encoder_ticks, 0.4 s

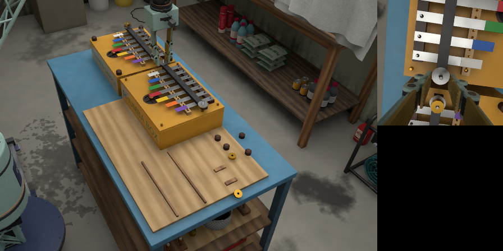R joints -3 35 89 0 56 93, 851 37 170, 0 0 -100, -100 0 0, 39. Torso joints 17. Base. Camera 206 -1215 1072, 39 62 -68, 86 -51 3
2019,2442,3064,2049,2686,3103,39,17,0,0,2048

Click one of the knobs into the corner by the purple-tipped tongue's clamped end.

2019,2439,3060,2048,2693,3103,49,17,0,0,2048
